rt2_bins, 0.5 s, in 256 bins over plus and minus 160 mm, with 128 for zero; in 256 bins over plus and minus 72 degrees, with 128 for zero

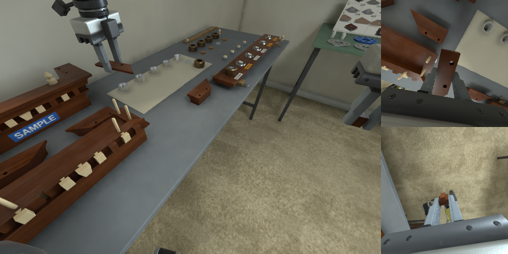R 402 -249 1016, 0 0 -100, -26 -97 0, 19. L 520 332 1014, 0 0 -100, 98 -18 0, 35. Base. Head 12 46. Camera 119 17 1226, 68 14 -72, 21 -98 0

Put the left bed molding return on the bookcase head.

0 128 128 128 128 128 128 255 128 128 128 128 128 128 255 128 128 158 128 128
